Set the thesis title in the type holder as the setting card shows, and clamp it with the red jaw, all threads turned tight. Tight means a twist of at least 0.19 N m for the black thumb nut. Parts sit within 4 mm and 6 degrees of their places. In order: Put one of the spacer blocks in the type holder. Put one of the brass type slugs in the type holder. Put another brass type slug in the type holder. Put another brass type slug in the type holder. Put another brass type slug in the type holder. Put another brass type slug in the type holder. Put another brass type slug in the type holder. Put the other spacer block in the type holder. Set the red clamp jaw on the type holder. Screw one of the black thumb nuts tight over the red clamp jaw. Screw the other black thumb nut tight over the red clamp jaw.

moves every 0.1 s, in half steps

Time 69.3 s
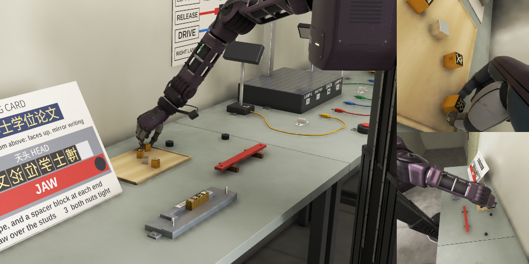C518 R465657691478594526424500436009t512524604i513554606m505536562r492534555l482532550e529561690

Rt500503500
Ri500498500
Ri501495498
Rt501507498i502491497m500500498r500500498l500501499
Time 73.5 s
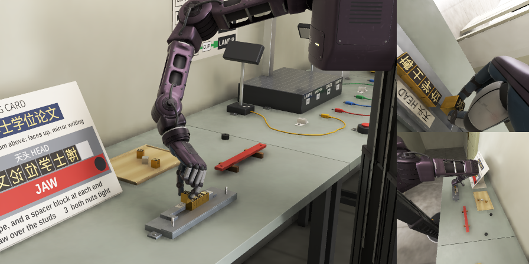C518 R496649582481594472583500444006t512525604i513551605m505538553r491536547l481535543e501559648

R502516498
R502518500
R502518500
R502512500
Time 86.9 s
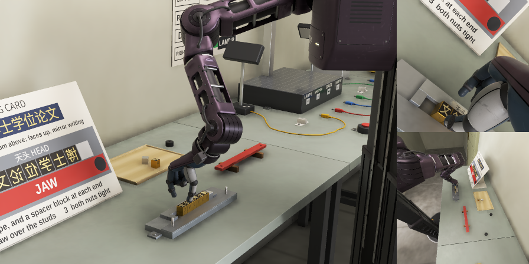C518 R493648582500600500418500557018t513518605i513560605m505536562r492534555l482533550e501558615

R475470585500496500500
R468476608500492500500e482470609
R464482619500488500500e495484638
R463488625500486500500e508486644
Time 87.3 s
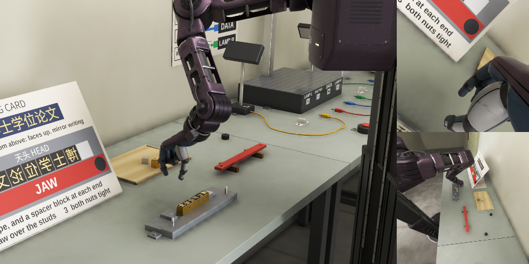C518 R487643602500600499415500553018t513518605i513560605m505536562r492534555l482533550e498552637

R463492623500484500500e524490646
R463494623500480500500e545500654
R461498621500476500500e565510654
R459502624502472500500e581512645
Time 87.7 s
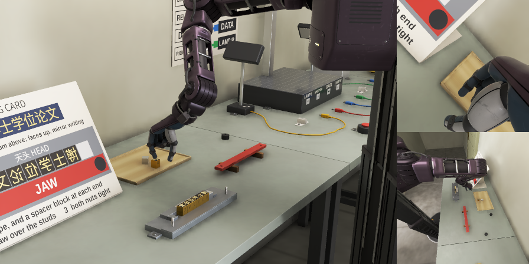C518 R479642628500600499408501540018t513518605i513560605m505536562r492534555l482533550e506551667

R459506622502470502500e588516622
R459510622500468502500e588514601
R461514613500468502500e575510574
R466518597500470502500e548502544
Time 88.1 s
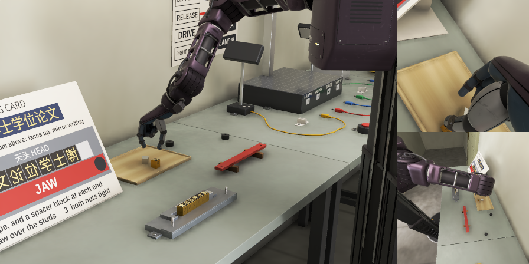C518 R471644653500600500402500519018t513518605i513560605m505536562r492534555l482533550e523553688

R473522572500476500500
R480522547500482500500
R489520524500490500500
R496514511
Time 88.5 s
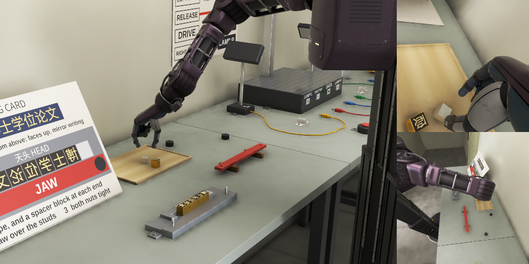C518 R467648665500600500400500506018t513518605i513560605m505536562r492534555l482533550e526554690

R499510504500498502500
hold
R500500498
hold
hold
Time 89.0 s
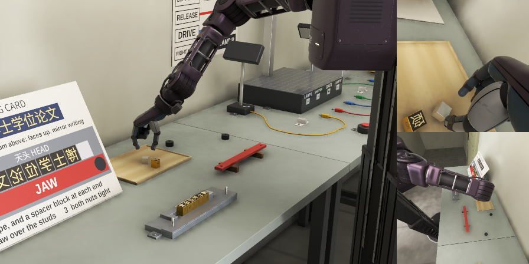C518 R466650665499600500400499505018t513518605i513560605m505536562r492534555l482533550e526555690

hold
R503510496
R503520496502502498500
R501526496
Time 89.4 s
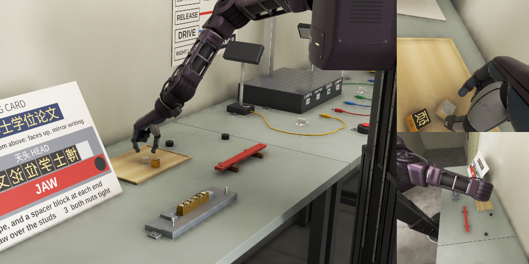C518 R466653665500600500400500506018t513518605i513560605m505536562r492534555l482533550e526557689

R501526496
R500522498
R500516498t500506500i500496500
R500510498
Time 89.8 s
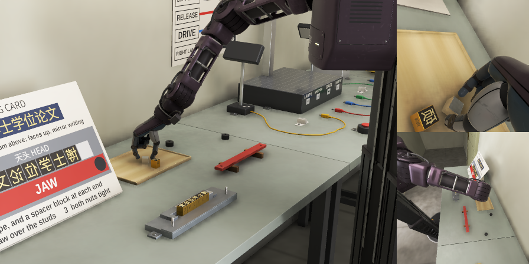C518 R466657665500600500400500506014t513521605i513559605m505536562r492534555l482533550e525561687

Rt500506500i500496500
Rt500505500i500496500
R500500498t500505500i500496500
Rt500505500i500496500
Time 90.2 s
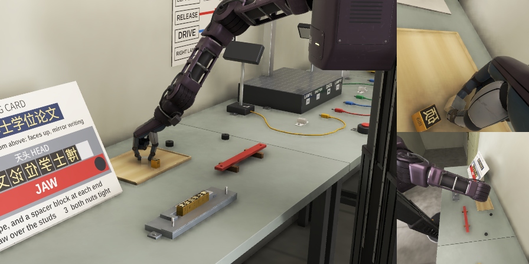C518 R466658665500600500400500506007t513526605i513555606m505536562r492534555l482533550e525561686

Rt500501499i500499499
Rt500506498i500494498m500500499l500500499
Rt501510496i501490497m500500498r500500498l500500498
Rt501512496i502489497m500500497
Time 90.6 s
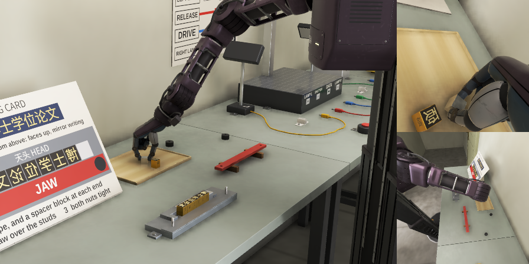C518 R466658665500600500400500506005t513528604i513554605m505536561r492534554l482533549e525561686

R502492498i502489497m500500497r500500497l501500498
R502484498m500500497l501500498
R502472498m500500497r500500498
R503458496500498500500r500500498l500500498
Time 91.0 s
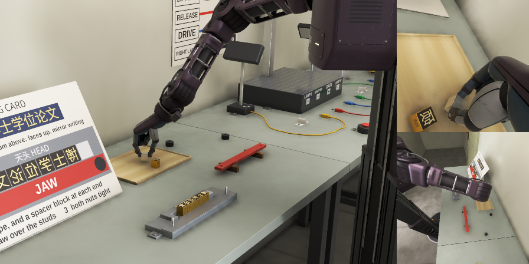C518 R466655665500600500400500506004t513528604i513554605m505536557r492534552l483533547e525559688

R507450483500486500500m500500497r499500498l500500498
R518454459500466500500
R528462434500446500500m500500498r500500498l500501498
R533472419500432498500
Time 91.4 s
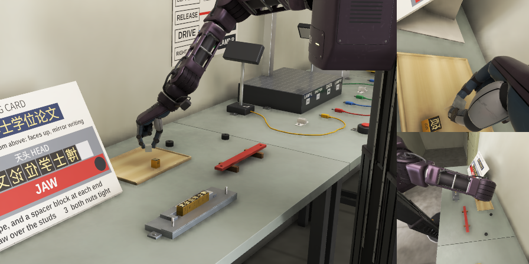C518 R470645655500600501402500478004t513528604i513554605m505536554r492534549l482533544e527553691

R535478409500426498500m500501499r500501498
R533484407498422500500
R533488405498422500500
R531490404500420498500
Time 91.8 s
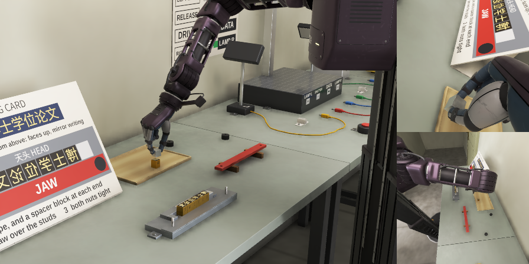C518 R477642637500600500428500431005t513528604i513554605m505537553r492534548l482534544e521548687

R529492408500424498500
R523494417500432498500
R522496421498436500500
R522496421500436500500
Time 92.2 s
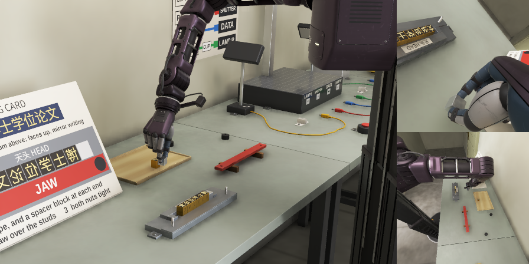C518 R481641620500600500469500405005t513528604i513554605m505537553r492534548l482534544e510543675

R523498417500434500500
R522498411500428498500e459498412
R523500405500424498500e465514409
R526504403500422500500e472524407
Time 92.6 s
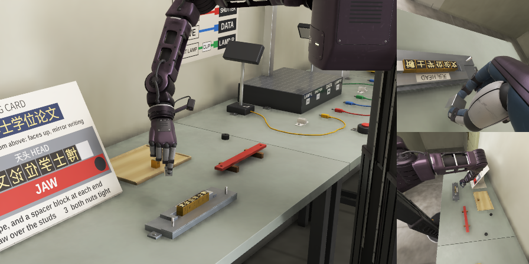C518 R485641601500600500521500402005t513528604i513554605m505537553r492534548l482534544e501543657

R524506403500424500500e481538411
R524508403500424500500e490548408
R520512410500428500500e498556408
R517516424500440500500e506556418
